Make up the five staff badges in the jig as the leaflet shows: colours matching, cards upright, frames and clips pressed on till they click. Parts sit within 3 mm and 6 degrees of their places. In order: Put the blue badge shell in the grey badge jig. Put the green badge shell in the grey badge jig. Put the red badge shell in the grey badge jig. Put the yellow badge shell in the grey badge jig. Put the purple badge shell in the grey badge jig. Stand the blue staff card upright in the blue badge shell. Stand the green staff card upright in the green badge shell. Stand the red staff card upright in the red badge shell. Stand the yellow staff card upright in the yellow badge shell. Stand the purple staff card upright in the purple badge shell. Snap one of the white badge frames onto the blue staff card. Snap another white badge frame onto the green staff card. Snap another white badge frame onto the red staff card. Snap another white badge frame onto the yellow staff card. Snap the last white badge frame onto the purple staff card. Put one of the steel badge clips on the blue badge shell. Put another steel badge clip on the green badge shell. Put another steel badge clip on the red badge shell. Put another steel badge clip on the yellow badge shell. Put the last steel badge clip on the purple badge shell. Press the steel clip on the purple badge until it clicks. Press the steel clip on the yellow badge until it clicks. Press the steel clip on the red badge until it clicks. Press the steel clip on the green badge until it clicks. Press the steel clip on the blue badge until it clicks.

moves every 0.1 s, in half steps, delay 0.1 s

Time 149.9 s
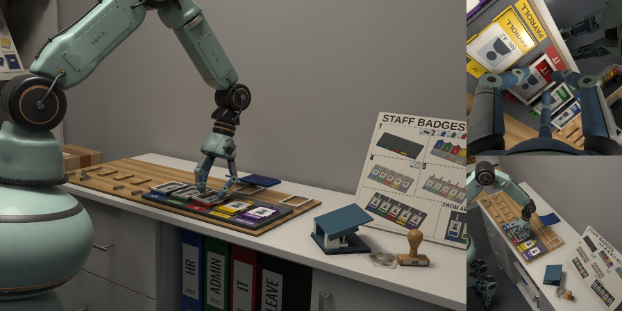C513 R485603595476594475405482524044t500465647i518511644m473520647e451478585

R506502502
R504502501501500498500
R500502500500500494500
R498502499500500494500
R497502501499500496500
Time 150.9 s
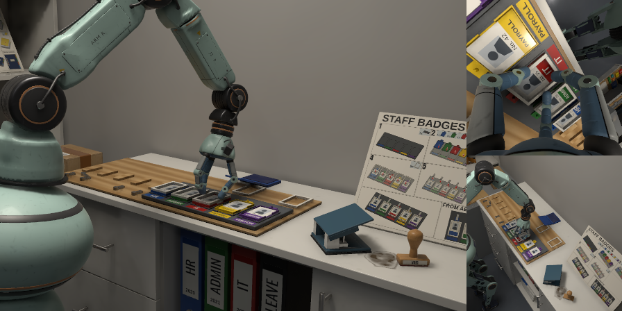C513 R485604596481595476404487524043t500466646i518511644m474521646e450476584

R498516495517498487500
R496522494520498484500
R495528496520500486500
R495534496514500490500
R497538497508498496500
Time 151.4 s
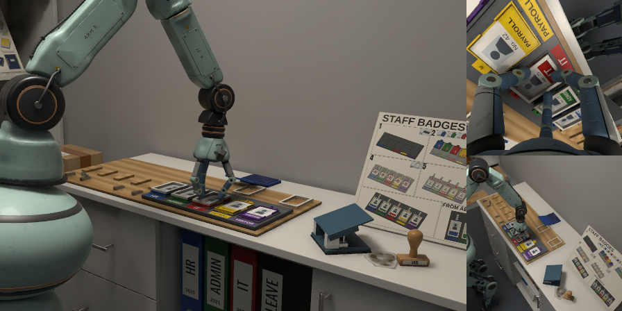C513 R485606595495600493403497523043t500467645i518511644m475524645e446470580

R496540499
R496540501
hold
hold
R497522501495498509500
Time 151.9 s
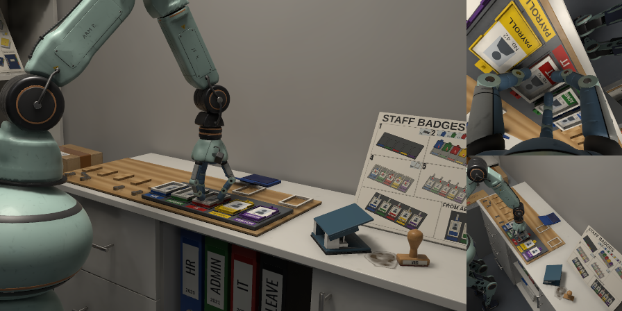C513 R485606595498600494403499523043t500468644i518511644m475525644e445470579

R497508503492498512500
R499500504489498513500
R501494503489500513500
R501494503493500508500
hold
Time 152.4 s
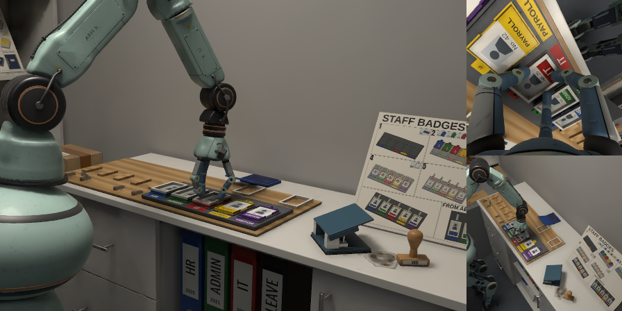C513 R485604595490599487403493523043t500465646i518511644m474521646e446472581

hold
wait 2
R500502500
R500504500
R500504500
hold
